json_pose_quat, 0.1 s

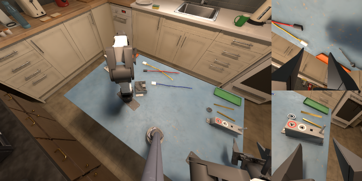R 276 -330 919, 87 19 -46, 43 -75 50, 75. L 265 463 913, 54 6 -84, -48 84 -25, 60. Camera -112 48 1430, 37 36 -86, 70 -71 0
{"right": {"position": [0.276, -0.330, 0.919], "rotation": [0.097, 0.786, 0.337, 0.510], "gripper": 0.075}, "left": {"position": [0.265, 0.463, 0.913], "rotation": [0.277, -0.278, 0.918, -0.051], "gripper": 0.060}}

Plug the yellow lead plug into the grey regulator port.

{"left": {"position": [0.289, 0.460, 0.907], "rotation": [0.231, -0.125, 0.965, -0.023]}}
